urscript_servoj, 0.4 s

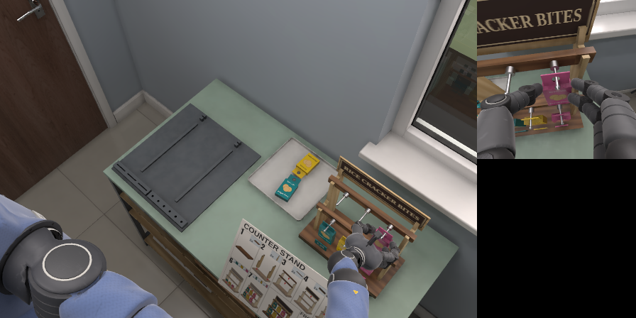R joints 68 93 -103 113 -6 -33 -160, 679 -716 268, 74 -21 -64, -36 -93 -11, 48, tips 0 -36 176, 15 35 178, -15 33 178. Torso joints 902. Base. Camera 19 -694 1620, 43 31 -85, 52 -85 -4
servoj([1.1922, 1.6154, -1.8013, 1.9660, -0.1115, -0.5685, -2.7987])
rq_move(175)
set_thumb([0.000, -0.036, 0.176])
set_index([0.015, 0.035, 0.178])
set_middle([-0.015, 0.033, 0.178])
set_torso([0.902])
set_base([0.000, 0.000, 0.0000])

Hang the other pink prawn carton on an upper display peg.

servoj([1.1917, 1.6158, -1.8016, 1.9657, -0.1105, -0.5682, -2.7994])
rq_move(171)
set_thumb([0.000, -0.038, 0.176])
set_index([0.015, 0.037, 0.178])
set_middle([-0.015, 0.035, 0.178])
set_base([0.000, 0.000, 0.0002])
